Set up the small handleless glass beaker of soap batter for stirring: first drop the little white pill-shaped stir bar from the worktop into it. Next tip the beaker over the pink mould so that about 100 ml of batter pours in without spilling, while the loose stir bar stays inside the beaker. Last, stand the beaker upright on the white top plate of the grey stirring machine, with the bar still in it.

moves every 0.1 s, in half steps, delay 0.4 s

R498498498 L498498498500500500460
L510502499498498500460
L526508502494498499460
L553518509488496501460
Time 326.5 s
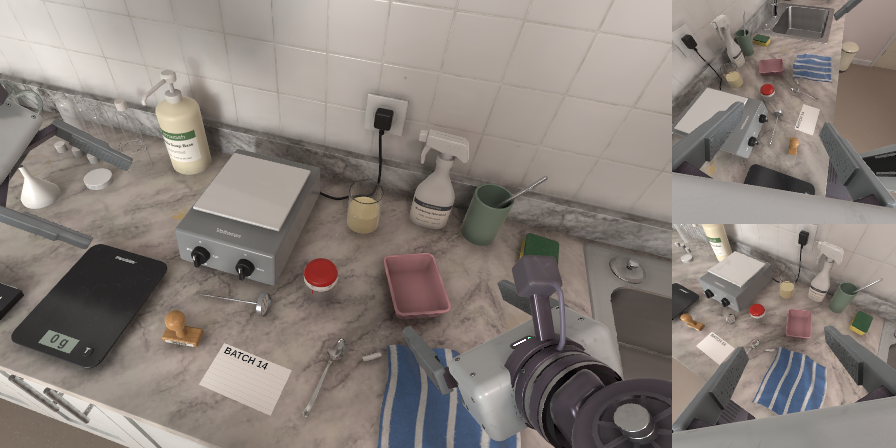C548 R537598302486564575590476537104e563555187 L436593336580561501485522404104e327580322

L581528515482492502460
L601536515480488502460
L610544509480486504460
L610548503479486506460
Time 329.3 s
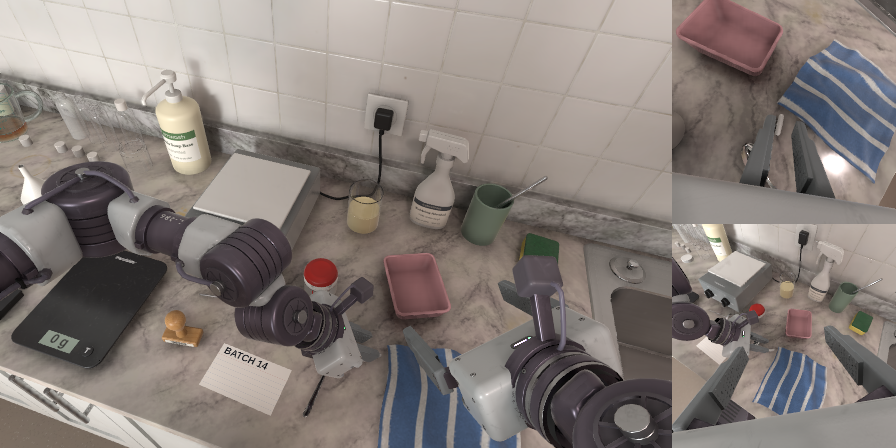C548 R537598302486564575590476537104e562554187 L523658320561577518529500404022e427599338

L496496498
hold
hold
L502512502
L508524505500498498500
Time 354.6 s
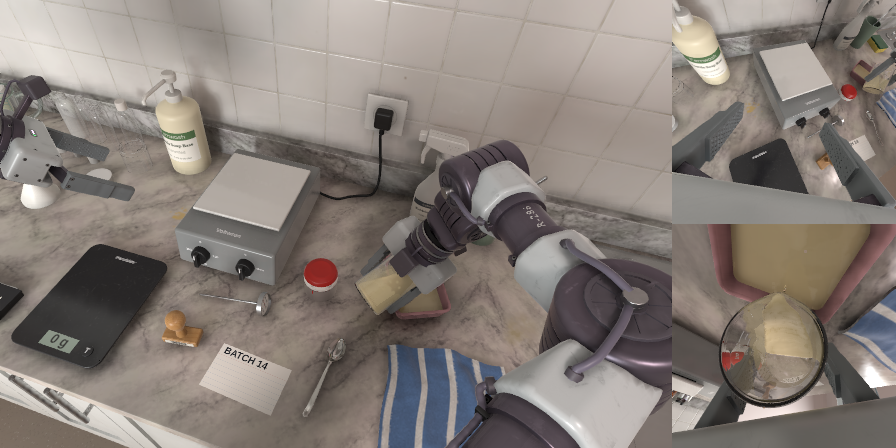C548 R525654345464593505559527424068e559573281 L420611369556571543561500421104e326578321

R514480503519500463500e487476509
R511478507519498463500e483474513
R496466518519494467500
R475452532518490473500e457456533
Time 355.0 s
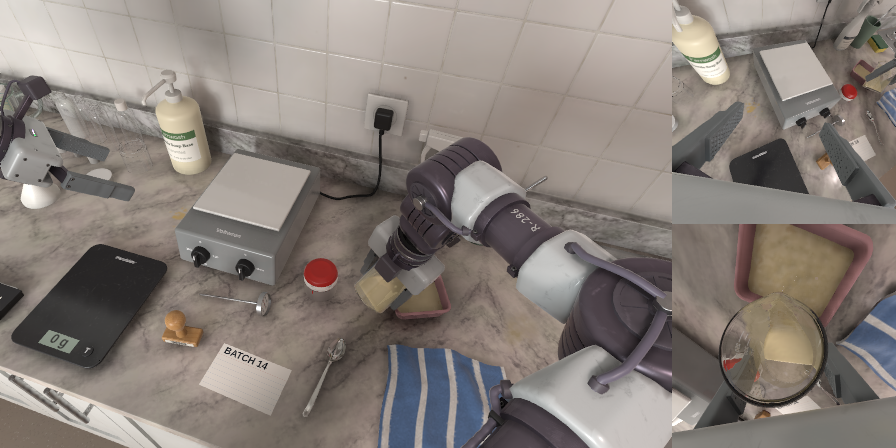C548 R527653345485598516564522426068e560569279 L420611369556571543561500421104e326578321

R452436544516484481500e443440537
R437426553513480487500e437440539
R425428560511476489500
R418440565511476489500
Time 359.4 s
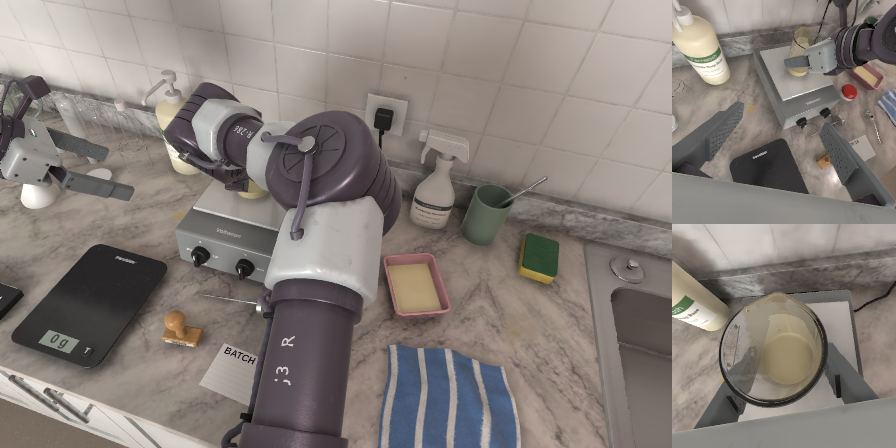C548 R467637401505575566600500493068e504563312 L420611369556571543561500421104e326578321

hold
hold
hold
hold
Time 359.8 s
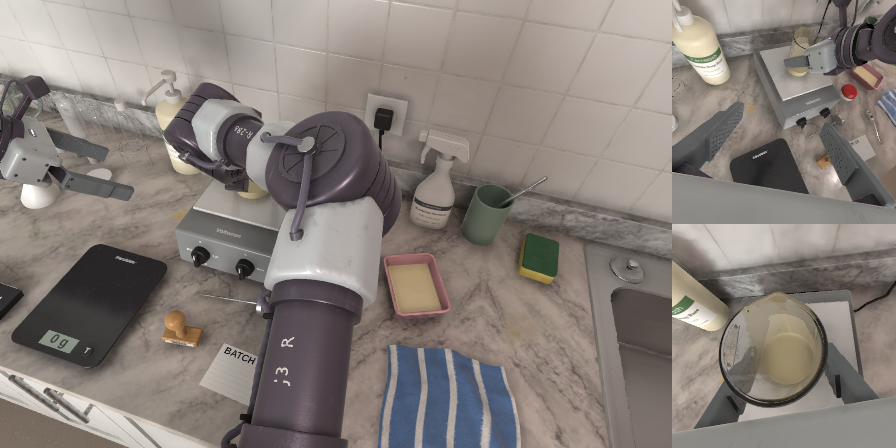C548 R467637401505575566600500493070e503563312 L420611369556571543561500421104e326578321

R502496496500500500513
R501486490
R500474480
R499454466
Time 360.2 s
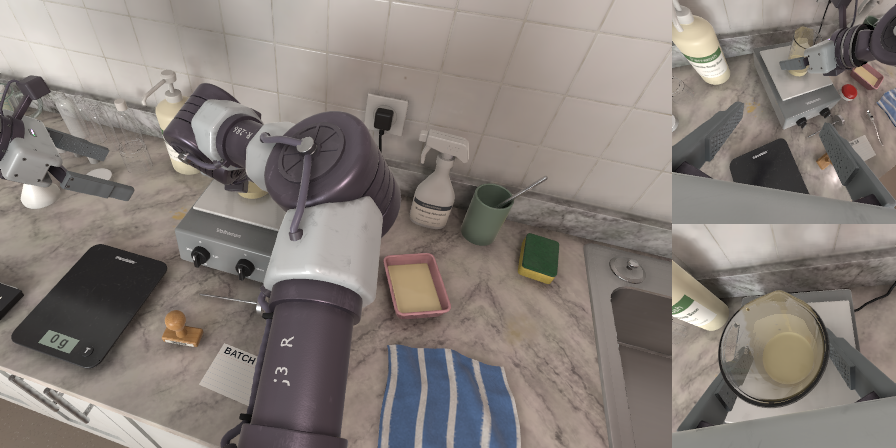C548 R467637401505575566600499493091e503563312 L420611369556571543561500421104e326578321

R500438454e516450479
R499422446e514440475
R497414444e512436471
R497410446500500500500e511438469
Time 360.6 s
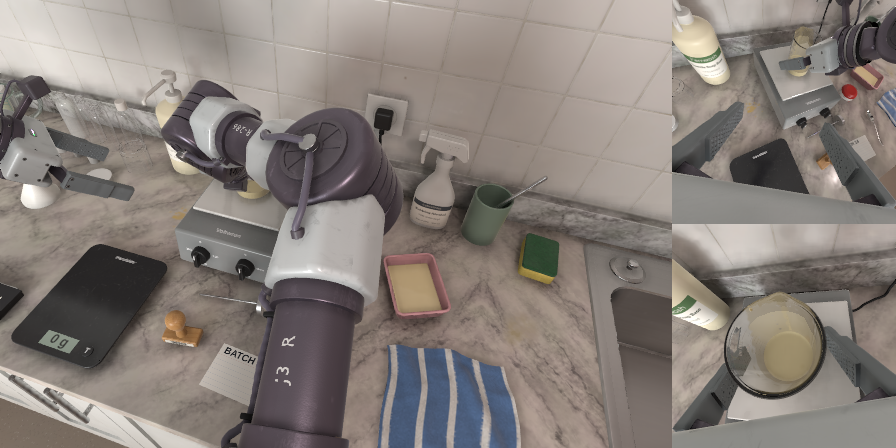C548 R466635400505575566600500493104e504561312 L420611369556571543561500421104e326578321

R498408448
R500414452
R500420456
R499438466
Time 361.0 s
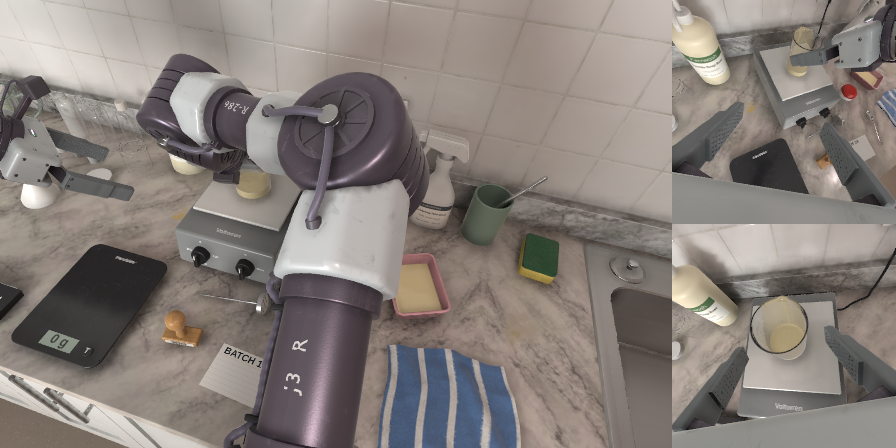C548 R466620389505574567600500493104e508547305 L420611369556571543561500421104e326578321

R498456474
R501478486
hold
hold
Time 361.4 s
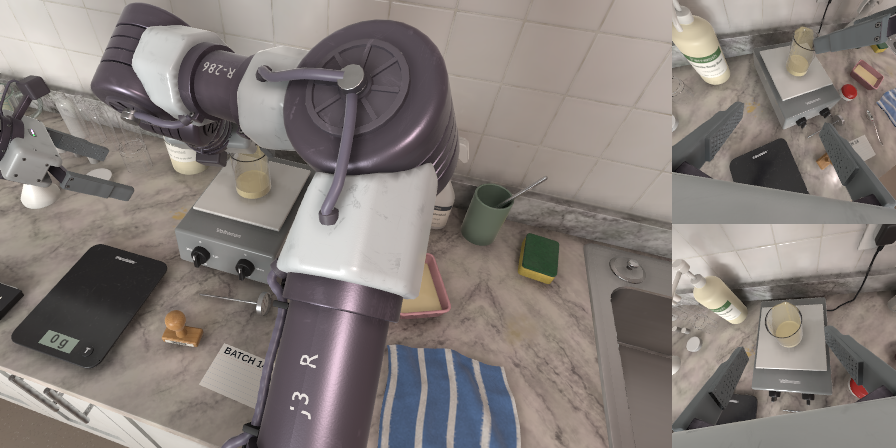C548 R465606382505574567600500493104e509539300 L420611369556571543561500421104e326578321

hold
R500498496
hold
hold
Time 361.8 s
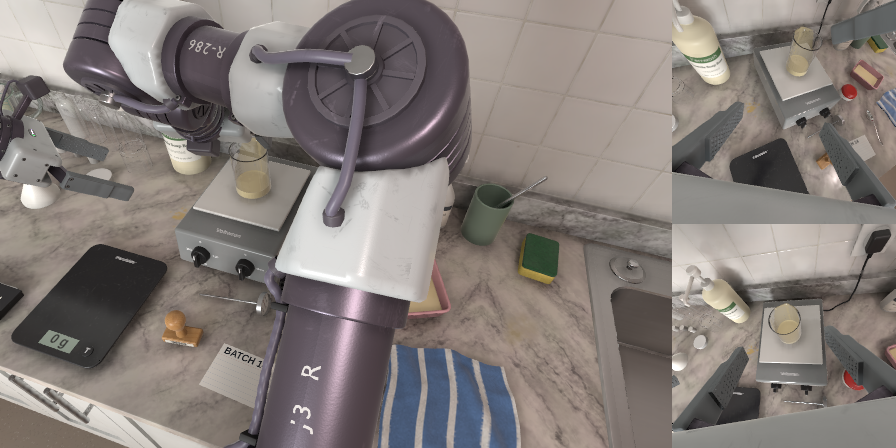C548 R465600379505575567600500493104e510535298 L420611369556571543561500421104e326578321

R500498496
R500498496
hold
hold
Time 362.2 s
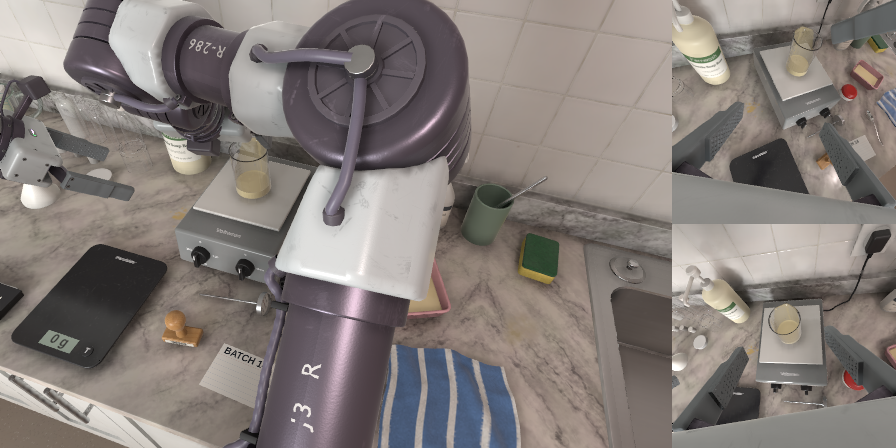C548 R465600379505575566600500493104e509535298 L420611369556571543561500421104e326578321

hold
hold
hold
hold
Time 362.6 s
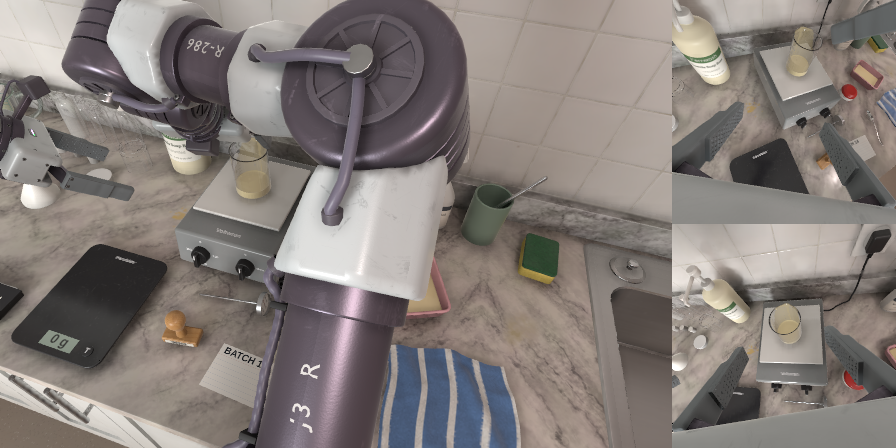C548 R465600379505575566600500493104e509535298 L420611369556571543561500421104e326578321

hold
hold
hold
hold
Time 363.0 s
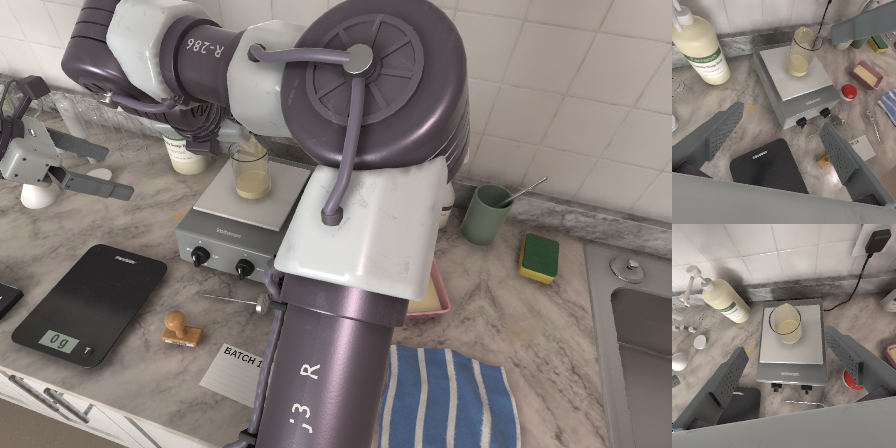C548 R465600379505575566600500493104e509535298 L420611369556571543561500421104e326578321

hold
hold
hold
hold
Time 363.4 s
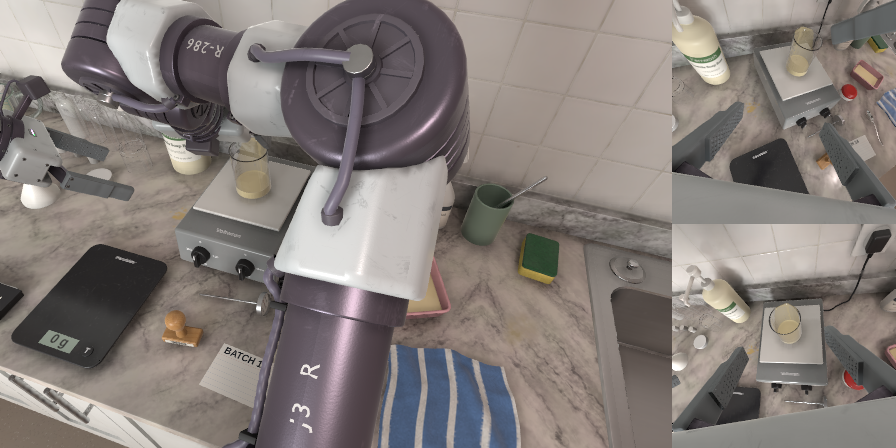C548 R465600379505575566600500493104e509535298 L420611369556571543561500421104e326578321

hold
hold
hold
hold
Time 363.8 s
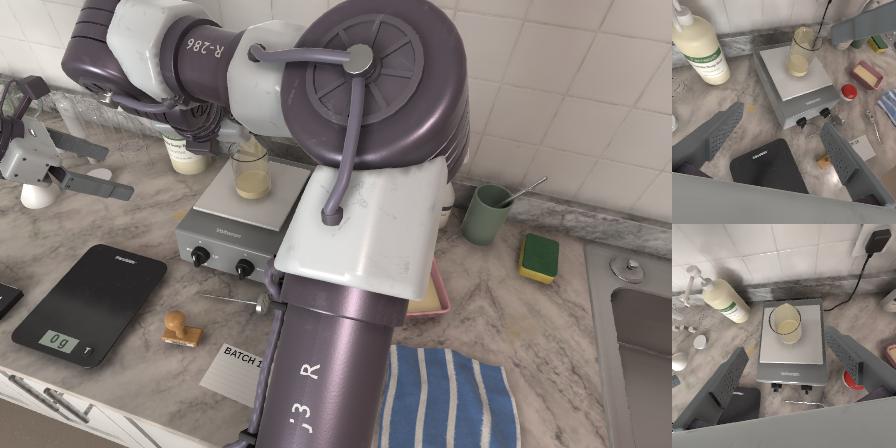C548 R465600379505575566600500493104e509535298 L420611369556571543561500421104e326578321

done
